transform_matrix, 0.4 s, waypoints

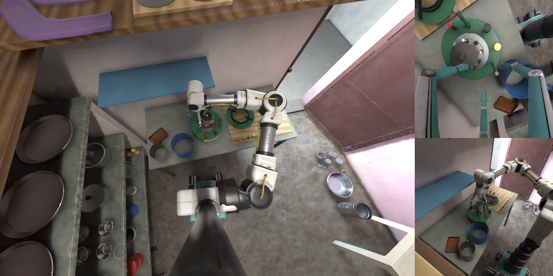R 529 13 226, 0 0 -100, -62 79 0, 89, tips 0 -51 199, 44 25 200, -44 25 199. Base. Camera 54 -9 1076, 36 -3 -93, -9 -100 0
matrix: -0.788 -0.615 -0.001 0.529 -0.615 0.788 0.003 0.013 -0.001 0.003 -1.000 0.226; gripper: 0.089; thumb: 0.000 -0.051 0.199; index: 0.044 0.025 0.200; middle: -0.044 0.025 0.199
base: 0.000 0.000 0.000

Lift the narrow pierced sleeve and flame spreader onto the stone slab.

matrix: -0.789 -0.615 0.001 0.562 -0.615 0.789 -0.002 -0.047 0.001 -0.002 -1.000 0.213; gripper: 0.090; index: 0.045 0.026 0.200; middle: -0.045 0.025 0.199
